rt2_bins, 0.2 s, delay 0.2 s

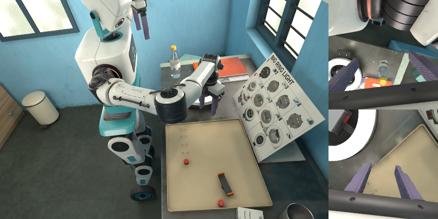R 460 -181 104, 0 0 -100, 59 -81 0, 60. L 184 223 342, 0 0 -100, -35 94 0, 128. Base. Camera 294 -822 789, -4 70 -71, 99 -6 -11

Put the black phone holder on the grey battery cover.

0 128 82 123 126 127 165 161 128 128 128 128 128 128 0 128 128 128
